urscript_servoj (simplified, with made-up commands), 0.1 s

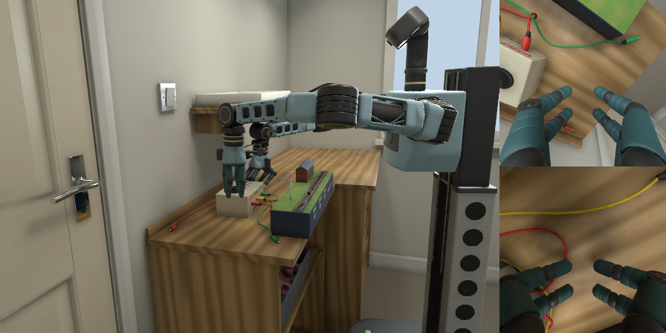R joints 78 32 -84 76 -104 87 -5, 566 -180 27, 5 -5 -100, -66 -75 0, 24, tips 19 -20 109, 19 20 109, -19 20 109, -19 -20 109. L joints 103 30 -108 66 -77 83 142, 595 206 123, 3 1 -100, -31 95 0, 30, tips 19 23 131, 19 -23 131, -19 -23 131, -19 23 131. Torso joints 627. Base. Camera 399 1214 418, 14 -97 -21, -99 -14 -3
right: servoj([1.3627, 0.5626, -1.4621, 1.3264, -1.8108, 1.5203, -0.0890])
right: rq_move(201)
right: set_thumb([0.019, -0.020, 0.109])
right: set_index([0.019, 0.020, 0.109])
right: set_middle([-0.019, 0.020, 0.109])
right: set_ring([-0.019, -0.020, 0.109])
left: servoj([1.8059, 0.5194, -1.8834, 1.1539, -1.3391, 1.4570, 2.4795])
left: rq_move(187)
left: set_thumb([0.019, 0.023, 0.131])
left: set_index([0.019, -0.023, 0.131])
left: set_middle([-0.019, -0.023, 0.131])
left: set_ring([-0.019, 0.023, 0.131])
set_torso([0.627])
set_base([0.000, 0.000, 0.0000])

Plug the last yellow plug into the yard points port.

right: servoj([1.3699, 0.5943, -1.4684, 1.3074, -1.7935, 1.4905, -0.4325])
right: set_middle([-0.019, 0.021, 0.109])
right: set_ring([-0.019, -0.021, 0.110])
left: set_thumb([0.019, 0.023, 0.132])
left: set_index([0.019, -0.023, 0.132])
